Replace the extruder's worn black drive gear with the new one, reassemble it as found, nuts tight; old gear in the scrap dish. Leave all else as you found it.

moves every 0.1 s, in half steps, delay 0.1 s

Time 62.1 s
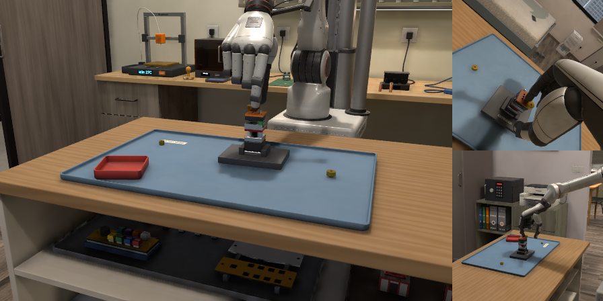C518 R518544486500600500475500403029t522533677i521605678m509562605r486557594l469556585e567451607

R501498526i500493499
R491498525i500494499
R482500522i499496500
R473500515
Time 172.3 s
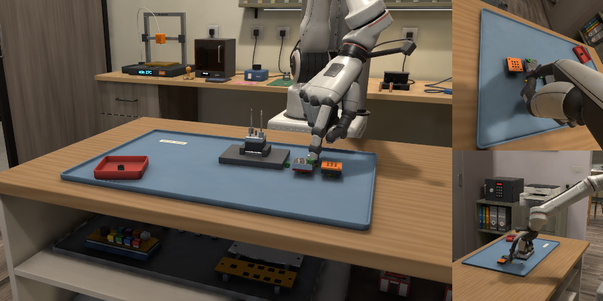C518 R562569479510599506419511443000t546611634i541657672m508557591r486554583l469553578e574454590

R514500515i499499500
R514502515
R512502515i499498500
R509498513
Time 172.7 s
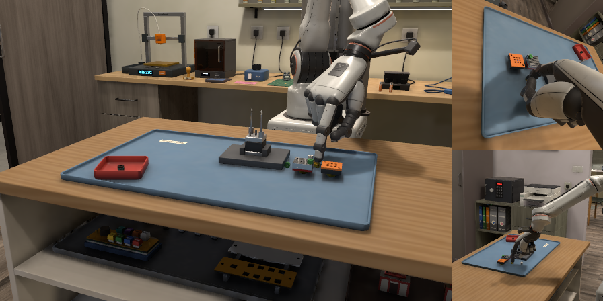C518 R565569482509599506419511443000t546611634i541657672m508557591r486554583l469553578e574454593

R507494509i500498501
R500490502
R494488497
R489490493i500501500
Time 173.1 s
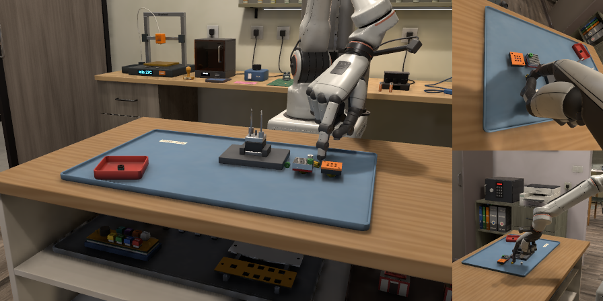C518 R566568483510599507419512443000t546611634i541655673m508557591r486554583l469553578e574453594

R487496489
R485498490
R485498490
R485498490
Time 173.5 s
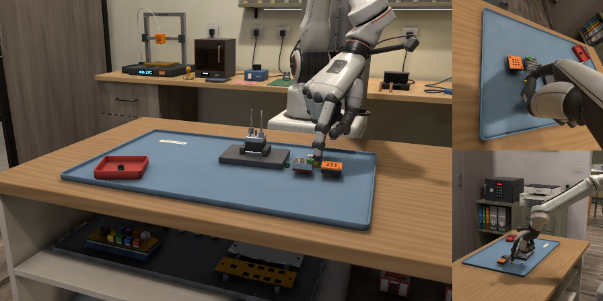C518 R564567481510599507419512443000t546611634i541656672m508557591r486554583l469553578e574454592

R487498491
R491498495
hold
hold
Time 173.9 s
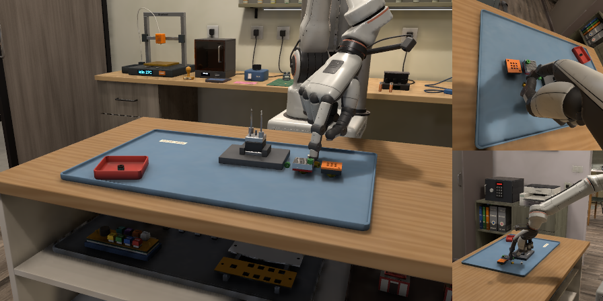C518 R561567478510599507419512443000t546611634i541656672m508557591r486554583l469553578e573454591

hold
R500500502
R498504500
R498508498
R498510498
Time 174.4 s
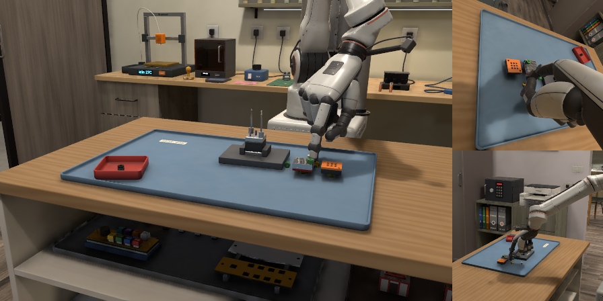C518 R561568478510599507419512443000t546611634i541656672m508557591r486554583l469553578e573454590

R498510500
R498510502
R500508504
R503504506
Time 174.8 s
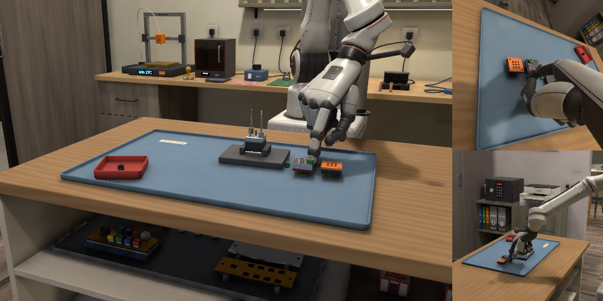C518 R561571478510599507419512443000t546611634i541656672m508557591r486554583l469553578e573455589

R505502508
R507500509
R507500509
R507498509
